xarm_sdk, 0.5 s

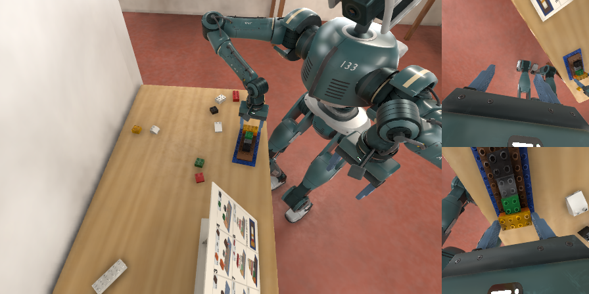R 288 -132 58, 1 0 -100, 69 -72 0, 67. L 357 298 304, 1 -1 -100, -1 -100 1, 82. Base. Camera 782 373 815, -34 -51 -79, -84 54 2
right.set_servo_cartesian([287.6, -132.2, 57.5, 179.9, -0.3, 43.9])
right.set_gripper_position(517)
left.set_servo_cartesian([356.8, 297.8, 303.7, 179.7, -0.3, -0.5])
left.set_gripper_position(637)
base.move(0.0, 0.0, 0.0)

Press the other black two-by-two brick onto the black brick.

right.set_servo_cartesian([287.5, -132.3, 63.9, 180.0, -0.3, 44.0])
right.set_gripper_position(562)
left.set_servo_cartesian([356.8, 297.7, 303.5, 179.7, -0.3, -0.5])
base.move(0.1, 0.0, 0.0)
